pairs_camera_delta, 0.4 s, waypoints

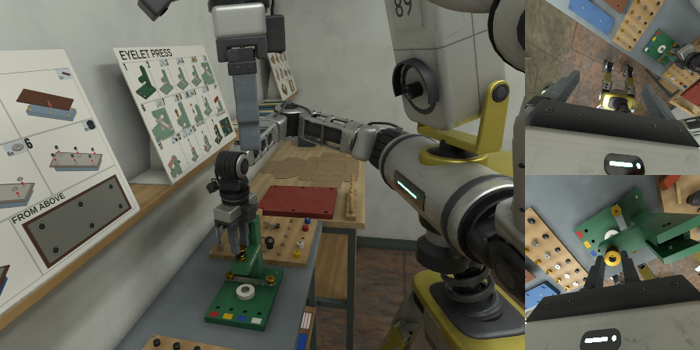R -55 171 814, 6 93 37, 51 -34 79, 29. L -15 -58 387, 8 93 35, -4 -35 94, 110. Base. Camera 1429, -8 -93 -35

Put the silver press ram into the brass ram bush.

R: position x=+0 y=-6 z=-1 grip=+11 | base forward=+0 left=+0 turn_left=+0.0
